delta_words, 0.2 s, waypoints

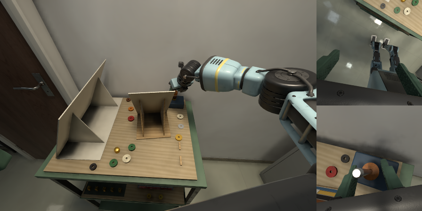R 96 444 609, -21 84 49, 92 0 39, 44. L -276 173 67, 0 100 0, 98 0 20, 110. Base. Head -12 43. Camera 562, 0 68 73, 100 0 0

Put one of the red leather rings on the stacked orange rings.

R up 9 near 16 tipaway 1 cw 5 L right 0 B500500500
